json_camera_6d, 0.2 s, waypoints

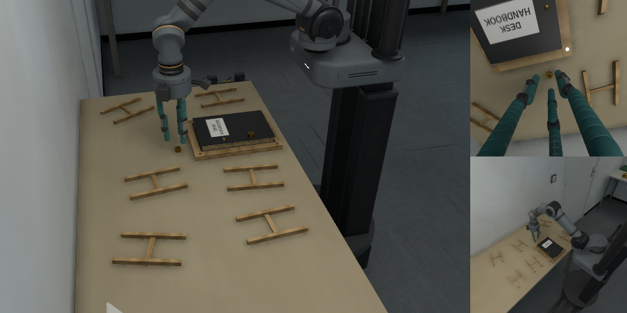R -165 -61 1405, 0 82 58, 69 42 -59, 40. Base. Camera 814, 0 -82 -58
{"arm": {"position": [-0.165, -0.061, 1.405], "rotation": [0.725, -0.399, 0.561, 0.689, 0.416, -0.594], "gripper": 0.040}, "base": [0.000, 0.000, 0.000]}

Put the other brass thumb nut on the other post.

{"arm": {"position": [-0.166, -0.046, 1.413], "rotation": [0.725, -0.404, 0.558, 0.689, 0.421, -0.591], "gripper": 0.034}, "base": [0.000, 0.000, 0.000]}
